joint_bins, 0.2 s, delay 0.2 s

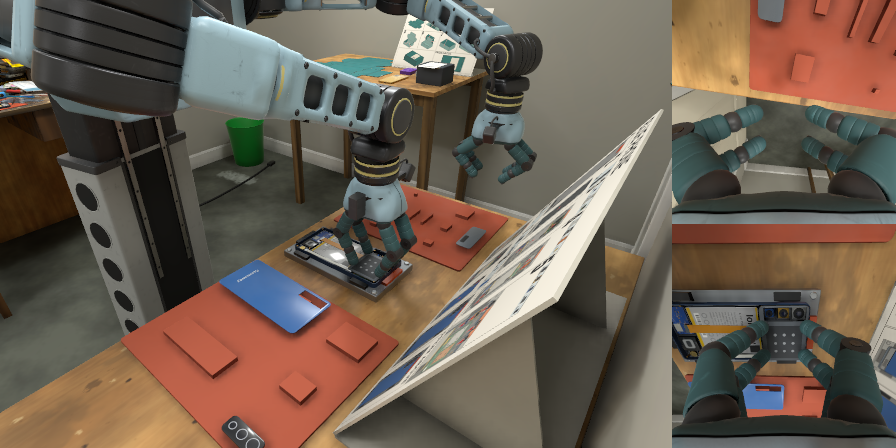R joints 89 17 -111 94 -93 68 -91, 429 -17 37, 0 1 -100, 98 -20 -1, 32, tips 19 -24 131, 19 24 131, -19 24 131, -19 -24 131. L joints 93 45 -112 81 -85 71 -148, 538 275 66, -1 1 -100, -100 5 1, 36, tips 19 26 111, 19 -26 111, -19 -26 111, -19 26 111. Torso joints 678. Base. Camera 625 -497 405, -41 76 -51, 88 47 -2

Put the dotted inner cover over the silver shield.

128 128 128 128 128 128 128 73 128 123 129 128 134 129 128 133 129 128 121 129 128 128 128 128 128 128 128 82 128 128 128 128 128 128 128 128 128 128 128 128 128 128 128 128
